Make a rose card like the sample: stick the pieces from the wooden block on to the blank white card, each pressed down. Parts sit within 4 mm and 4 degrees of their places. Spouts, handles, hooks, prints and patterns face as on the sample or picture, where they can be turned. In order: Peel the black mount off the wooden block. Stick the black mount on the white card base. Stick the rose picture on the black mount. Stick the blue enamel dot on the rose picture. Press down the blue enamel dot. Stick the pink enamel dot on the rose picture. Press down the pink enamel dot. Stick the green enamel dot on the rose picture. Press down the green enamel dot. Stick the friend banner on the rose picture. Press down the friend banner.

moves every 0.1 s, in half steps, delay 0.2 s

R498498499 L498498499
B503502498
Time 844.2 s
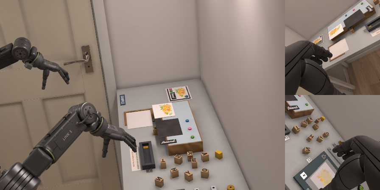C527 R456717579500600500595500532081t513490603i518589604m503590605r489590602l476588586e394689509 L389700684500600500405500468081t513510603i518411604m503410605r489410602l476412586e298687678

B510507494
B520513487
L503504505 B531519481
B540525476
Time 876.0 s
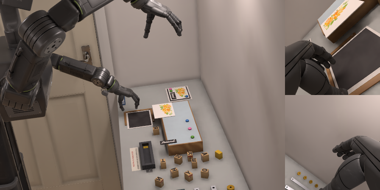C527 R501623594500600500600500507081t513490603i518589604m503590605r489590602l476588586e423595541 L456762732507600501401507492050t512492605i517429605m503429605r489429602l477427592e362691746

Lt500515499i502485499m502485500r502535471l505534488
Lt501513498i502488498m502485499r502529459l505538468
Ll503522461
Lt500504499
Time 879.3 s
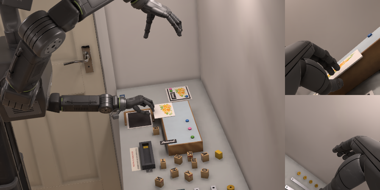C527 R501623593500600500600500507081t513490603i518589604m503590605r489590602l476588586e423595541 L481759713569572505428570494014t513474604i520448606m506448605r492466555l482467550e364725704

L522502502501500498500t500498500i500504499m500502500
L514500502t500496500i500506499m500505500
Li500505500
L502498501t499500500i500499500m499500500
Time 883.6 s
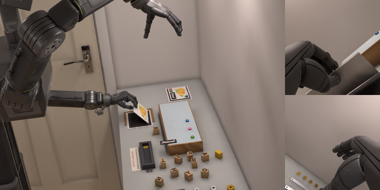C527 R501623593500600500600500507081t513490603i518589604m503590605r489590602l476588586e423595541 L463755721571571505430571494000t512467603i520456604m505456604r491464547l482465543e346718708

L502506499502492501500
L502508499502492501500
L496512499
L488518499
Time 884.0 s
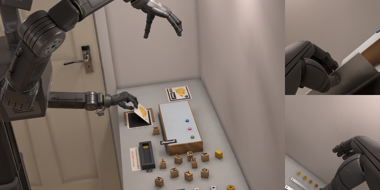C527 R501623593500600500600500507081t513490603i518589604m503590605r489590602l476588586e423595541 L464756721570571508430571492000t512467603i520456604m505456604r491464547l482465543e347720704

L480524499
L476530498
L476534498
L478536498
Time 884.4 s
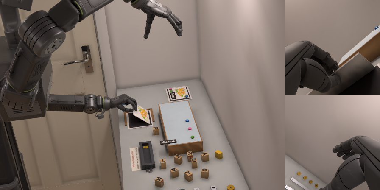C527 R501623593500600500600500507081t513490603i518589604m503590605r489590602l476588586e423595541 L461760721570571509430571492000t512467603i520456604m505456604r491464547l482465543e346720701

L484530498
L490524499t500493498i499503499m500503499
Lt500497499i500501500m500501500
Lt500499499i500499500m500499500
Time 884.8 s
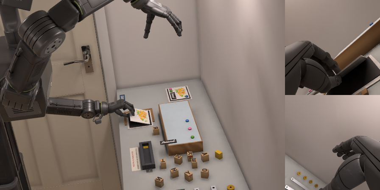C527 R501623593500600500600500507081t513490603i518589604m503590605r489590602l476588586e424595541 L459766720570571509430571492000t512469604i519457604m505456604r491464547l482465543e346721699

L502502501498500506500t500500499i500498500m500499500
L504498501497500512500t500498499i500499500m500500499
L508496502496500522500t500499500i500499500m500499500
L510496501496500530500t500501500i500497500m500497500
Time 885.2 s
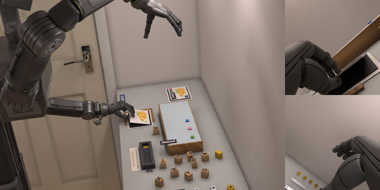C527 R501623593500600500600500507081t513490603i518589604m503590605r489590602l476588586e424595541 L459766721568573509428569491003t512471603i520455604m505455604r491464547l482465543e347721700

L510498501495500534500t500508500i501488501m500488501r500501503l500501502
L510500501496500538500t501505500i501491501m500492501l500502502
L510500501495500540500t501510500i500490501m500491501l500501502e529468591
L510500501495500540500t501508501i500497501m500497501r500501505l501502503e538464595
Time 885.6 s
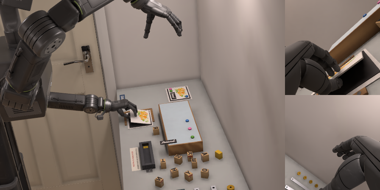C527 R501623593500600500600500507081t513490603i518589604m503590605r489590602l476588586e423595541 L461767721553584507416554489017t512476604i520446605m505446604r491465549l481466544e348717711

L510500503495500540500t500512500i500494500m500494500l501501504
L508502502495500540500t500510500m500495500r500500503
L504502501495500540500r500500502l500500502
L500504500496500538500t500506500i500496500m500497500
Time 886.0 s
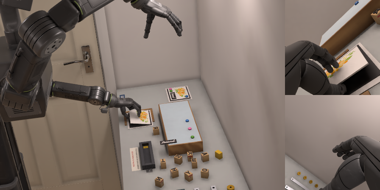C527 R501623593500600500600500507081t513490603i518589604m503590605r489590602l476588586e423596541 L462767721531595504406532488035t513487604i520440605m505439605r491466554l482468548e355711726

L496502499496500530500t500505500m500497500l500500501
L494500500496500522500t500506500i500495500m500496500r500500501
L494500500498500514500m500496500
L494500498499500510500t500500501i500495500m500495500
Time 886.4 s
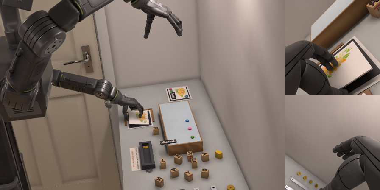C527 R501623594500600500600500507081t513490603i518589604m503590605r489590602l476588586e423596541 L461768721513599502402513487046t513493604i520435605m505435605r491466555l482468550e363706735

L492500498500500508500t500498500
L492498498500500508500t500498500
L494498498498500506500t500499500
Lt500499500
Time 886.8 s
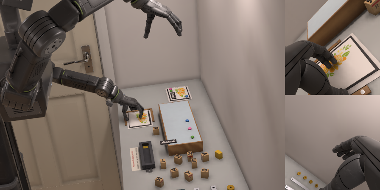C527 R501623593500600500600500507081t513490603i518589604m503590605r489590602l476588586e423596541 L460768721506600501401506487049t513492604i520431605m505430605r491466555l482468550e364705736

hold
hold
L500500500500500508500
L500502500498500514500
L502502499497500518500
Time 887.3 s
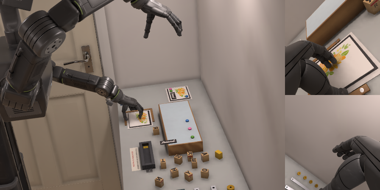C527 R501623593500600500600500507081t513490603i518589604m503590605r489590602l476588586e423596541 L460769721505600500401505487048t513491604i520431605m505430605r491466555l482468550e365705737

L502502501497500518500
L500502500
hold
Li499500500
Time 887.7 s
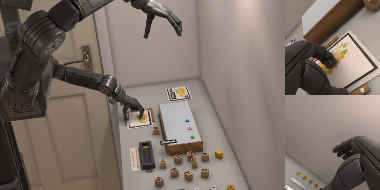C527 R501623593500600500600500507081t513490603i518589604m503590605r489590602l476588586e423596541 L460769721495600499401495487048t513491604i520431605m505431605r491466555l482468550e370704739

Lt500502500i499497500m500497501
L498500499m500496501
L496496499501500498500t500502500i499496500
L496486499502500492500i500497501m500496501
L496476499501500488500i500499500
L496468499502500484500i501501500m500499500
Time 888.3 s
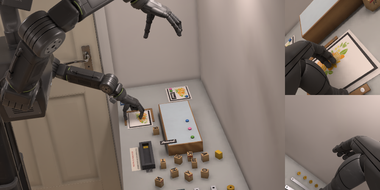C527 R501623593500600500600500507081t513490603i518589604m503590605r489590602l476588586e423596541 L460768721495600499401495487052t513493604i519427605m505428605r491466555l482468550e369703739

L496466499502500484500m500501500
L496470499502500486500
L497478497501500490500
L498488499502500494500
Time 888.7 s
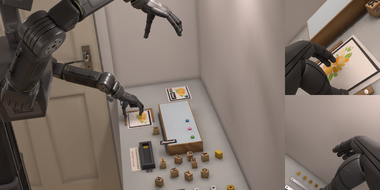C527 R501623593500600500600500507081t513490603i518589604m503590605r489590602l476588586e423596541 L460763721503600500401503487053t513493604i520427605m505427606r491466555l482468550e365702740

hold
L498498499
hold
hold
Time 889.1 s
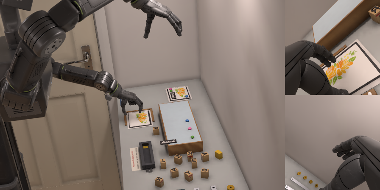C527 R501623594500600500600500507081t513490603i518589604m503590605r489590602l476588586e423596541 L460761721507600501401507487053t513493604i520427605m505427606r491466555l482468550e364702739

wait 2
Lt500502500i499498500m500505498
Lt500507501i497492501m499519491
Lt500513500i495487500m499530476
Lt500514499i494487498m500528467
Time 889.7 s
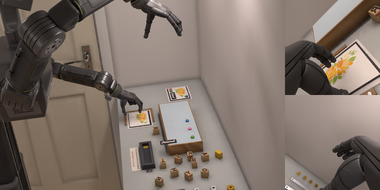C527 R501623593500600500600500507081t513490603i518589604m503590605r489590602l476588586e423596541 L460761721507600501401507487054t513496605i519424606m505435603r491466555l482468550e364702739

Lt500510498m500516468
Li498497499m501506484
Li499498499m501502494
Lm500500497
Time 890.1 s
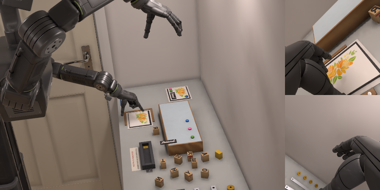C527 R501623593500600500600500507081t513490603i518589604m503590605r489590602l476588586e423596541 L460761721507600501401507487059t513510603i514413604m505463566r491466555l482468550e364702739

hold
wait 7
L501488496500502500500t500491500i499505500
L506476493t500488497i499511494
L518460488499504502500t500485490i500511491e526484518
